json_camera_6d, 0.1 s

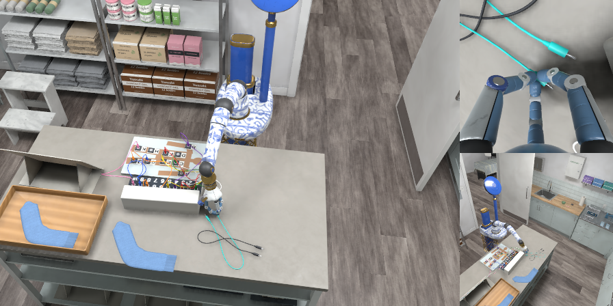R -65 295 2069, 17 87 46, -38 -37 85, 4, tips 0 -9 144, 10 4 145, -10 4 145. Base. Camera 1796, 1 -65 -76
{"arm": {"position": [-0.065, 0.295, 2.069], "rotation": [-0.908, 0.321, -0.269, -0.382, -0.367, 0.848], "gripper": 0.004, "thumb": [0.000, -0.009, 0.144], "index": [0.010, 0.004, 0.145], "middle": [-0.010, 0.004, 0.145]}, "base": [0.000, 0.000, 0.000]}

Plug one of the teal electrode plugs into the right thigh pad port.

{"arm": {"position": [-0.065, 0.289, 2.063], "rotation": [-0.908, 0.322, -0.269, -0.382, -0.369, 0.847], "gripper": 0.000, "thumb": [0.000, -0.007, 0.143], "index": [0.004, 0.002, 0.142], "middle": [-0.004, 0.002, 0.142]}, "base": [0.000, 0.000, 0.000]}
